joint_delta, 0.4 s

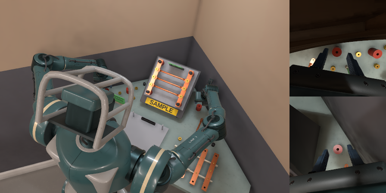R joints 88 25 -117 47 -69 46 -6, 681 -231 77, 34 16 -93, 41 -91 -1, 52. L joints 97 51 -122 89 85 -58 65, 522 330 72, 17 7 -98, 41 -91 0, 52. Torso joints 480. Base. Camera -228 -315 1178, 56 28 -78, 47 -88 2

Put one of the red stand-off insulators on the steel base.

R498497495500494492512500 B500500500
